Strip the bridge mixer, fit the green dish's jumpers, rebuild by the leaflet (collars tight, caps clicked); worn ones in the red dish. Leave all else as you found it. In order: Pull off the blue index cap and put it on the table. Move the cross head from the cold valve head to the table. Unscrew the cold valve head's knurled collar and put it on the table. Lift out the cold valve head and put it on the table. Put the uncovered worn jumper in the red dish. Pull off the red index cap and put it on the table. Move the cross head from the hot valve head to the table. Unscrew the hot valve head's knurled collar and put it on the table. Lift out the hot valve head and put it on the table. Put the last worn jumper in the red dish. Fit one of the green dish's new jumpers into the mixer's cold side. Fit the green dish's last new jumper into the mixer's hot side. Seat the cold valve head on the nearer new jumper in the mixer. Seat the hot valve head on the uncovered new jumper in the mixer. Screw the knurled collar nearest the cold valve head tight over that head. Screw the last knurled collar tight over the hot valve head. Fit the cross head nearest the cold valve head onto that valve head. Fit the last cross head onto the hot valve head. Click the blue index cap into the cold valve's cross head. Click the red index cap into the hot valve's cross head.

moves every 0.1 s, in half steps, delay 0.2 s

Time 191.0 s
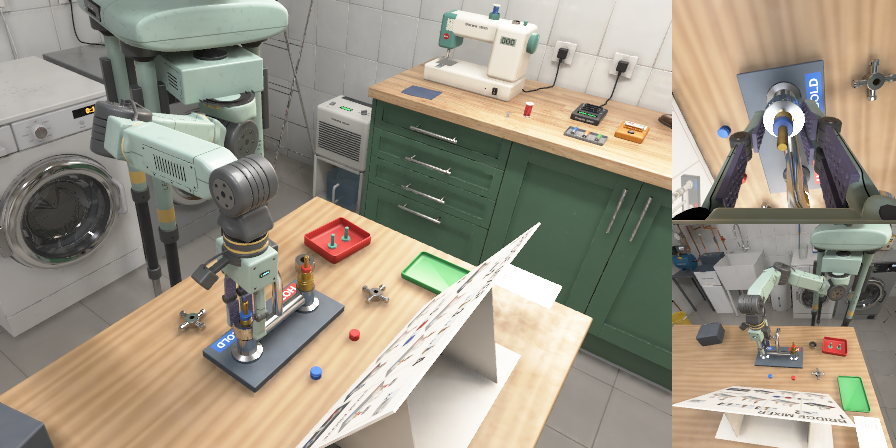C534 R474647400500600500439500579038e410597464

R499498494500612498500
R497498497500576500500
R498498500500532500500
hold
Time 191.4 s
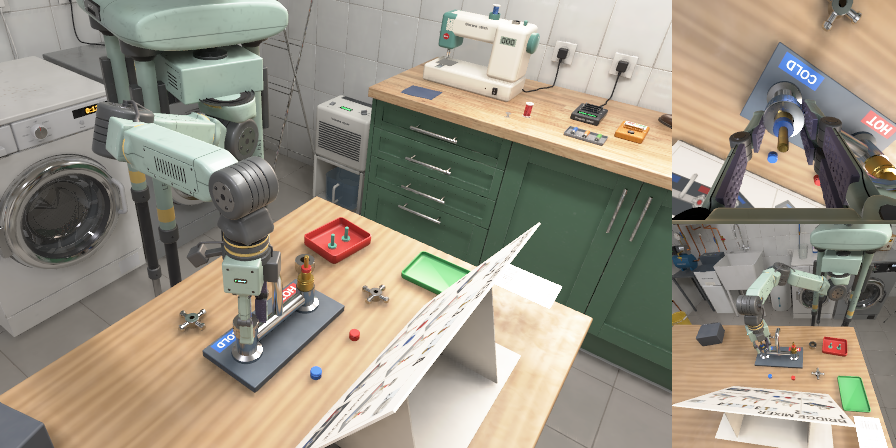C534 R474647399501600500519500598038e411597463

hold
R500500500500500500500
hold
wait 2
R500500500500500500510
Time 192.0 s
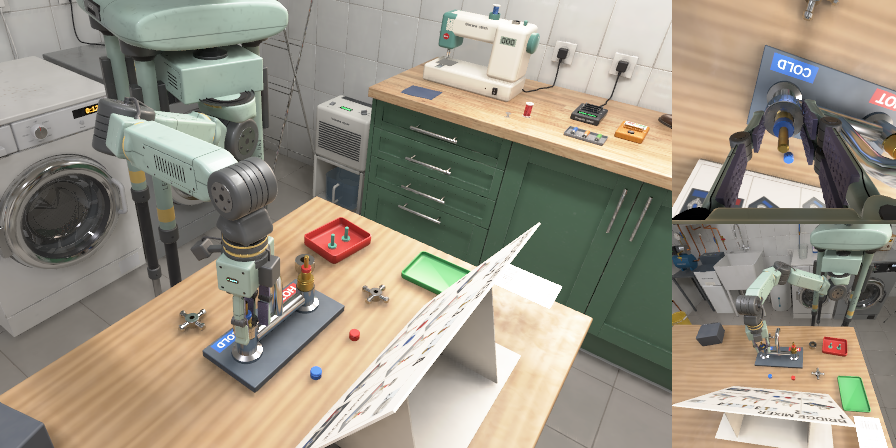C534 R474647399501600500533500594038e412596463

R500500500500500500509
hold
hold
R500500500500498500500
R500500502500468502500
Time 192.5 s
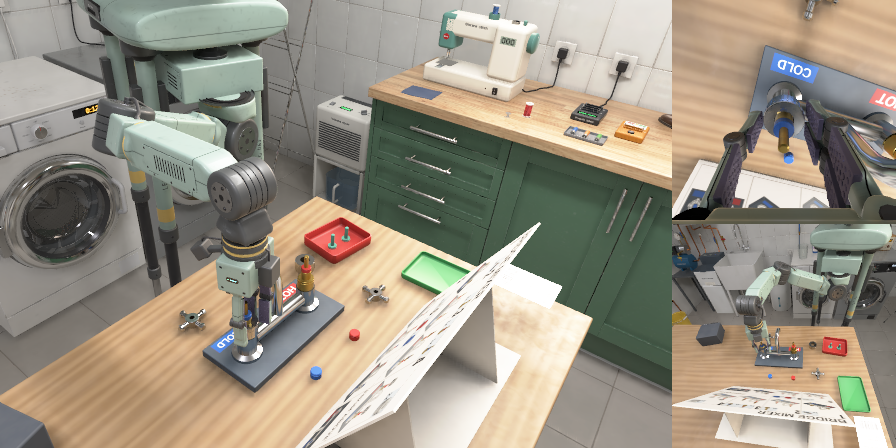C534 R474647399501600500533500594047e411596463

R500498506500424502500
R500500508500396502500
R498500507500390500500
R497500505500388500500
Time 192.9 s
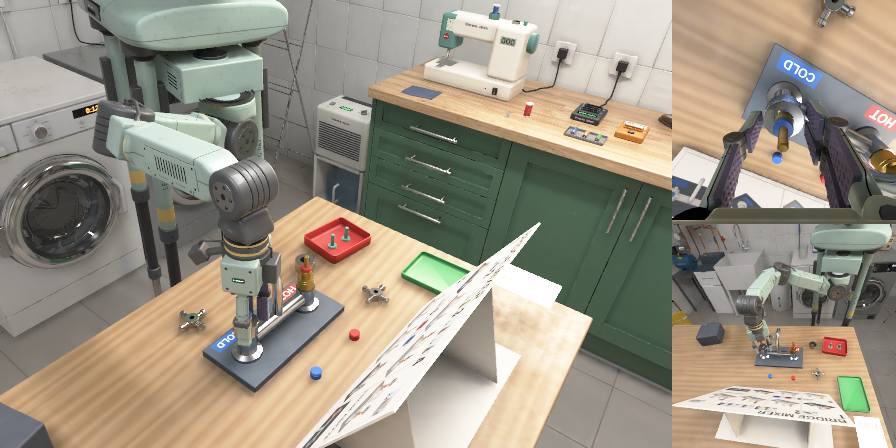C534 R474647399500600500506500600047e411597463

R495500505500386502500
R495502505500386502500
R495500503500388502500
R494500501500388502500
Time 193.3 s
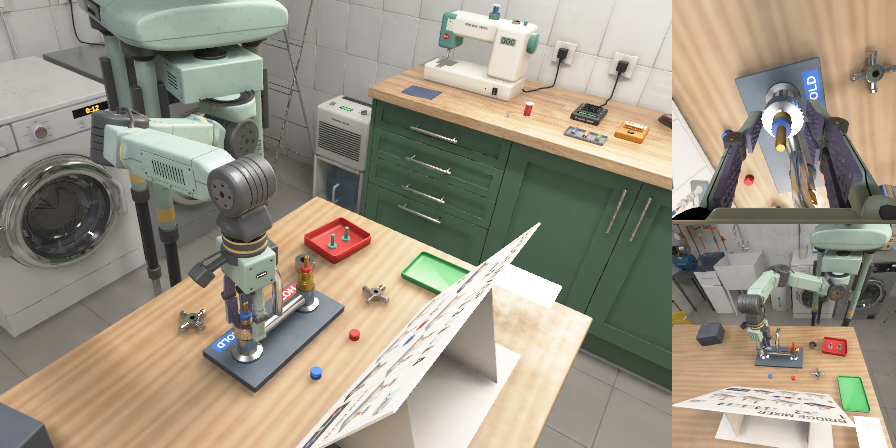C534 R474647401500600500429500571047e409601462

R494500500500388502500
R493500498502388501500
R493500498502386501500
R495500497500386500500
